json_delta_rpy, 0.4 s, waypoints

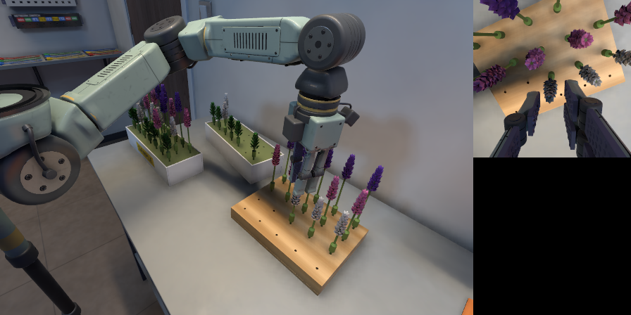R 621 -242 165, 0 0 -100, -33 -94 0, 26. Base. Camera 297 -447 461, 51 64 -56, 79 -61 2

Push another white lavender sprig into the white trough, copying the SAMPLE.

{"arm": {"position": {"x": -0.1, "y": 0.1, "z": -17.6}, "rotation": {"roll": 0.0, "pitch": -0.1, "yaw": 0.3}}, "base": {"forward": -0.3, "left": -0.3, "turn_left": 0.0}}
